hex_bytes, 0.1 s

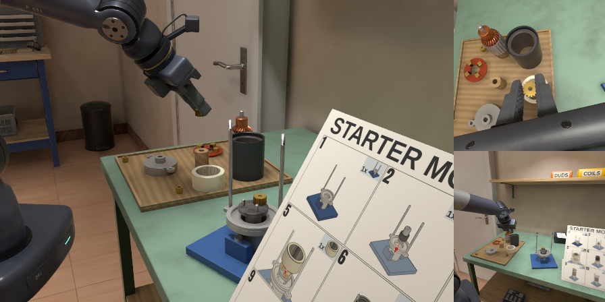R -52 210 803, 52 77 38, 58 1 -82, 17. Camera 394, 0 35 94, 100 1 0

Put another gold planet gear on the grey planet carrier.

81490E78C79F7F2897FFF
